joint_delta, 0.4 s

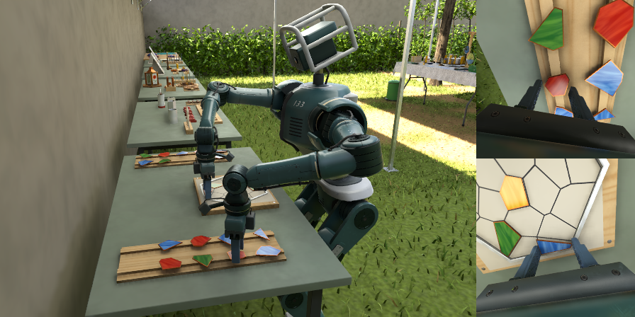R joints 99 5 -111 85 -79 71 -102, 445 32 836, 0 0 -100, 3 100 0, 61. L joints 107 75 -121 101 -88 76 4, 416 421 832, 0 0 -100, -36 -93 0, 54. Torso joints 322. Base. Camera 591 1256 1400, -20 -92 -34, -98 21 -1

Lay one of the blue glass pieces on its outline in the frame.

R500499500499500500499490 L495499499499498494501500 B500500500
